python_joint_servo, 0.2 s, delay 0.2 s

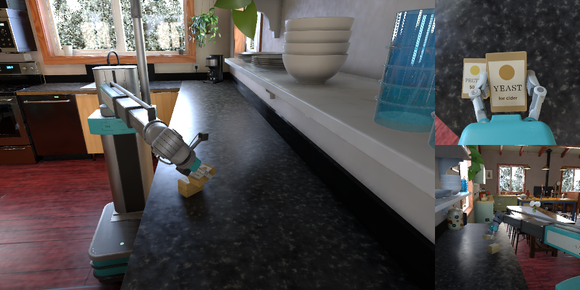R joints -20 172 198 40 -101 78, 769 397 1012, -40 53 -75, 80 60 -1, 49. Torso joints 658. Camera 1513 307 1418, -91 17 -38, 19 98 -1
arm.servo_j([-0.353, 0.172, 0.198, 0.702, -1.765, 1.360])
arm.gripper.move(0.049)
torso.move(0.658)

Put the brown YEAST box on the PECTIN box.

arm.servo_j([-0.356, 0.165, 0.191, 0.709, -1.729, 1.403])
arm.gripper.move(0.044)
